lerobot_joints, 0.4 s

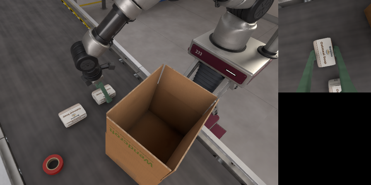R joints 13 69 -9 71 -1 53 -16, 573 -218 810, -27 -8 -96, 0 100 -8, 64. Torso joints 276. Camera 833 235 1409, -49 -45 -74, -75 65 10
{"j1.pos": 13.5, "j2.pos": 69.1, "j3.pos": -8.5, "j4.pos": 70.7, "j5.pos": -0.9, "j6.pos": 53.4, "j7.pos": -16.2, "grip.pos": 67, "t1.pos": 276.3}

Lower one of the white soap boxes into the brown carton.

{"j1.pos": 12.4, "j2.pos": 62.0, "j3.pos": -8.7, "j4.pos": 74.0, "j5.pos": -1.2, "j6.pos": 57.2, "j7.pos": -16.0, "grip.pos": 61, "t1.pos": 276.4}
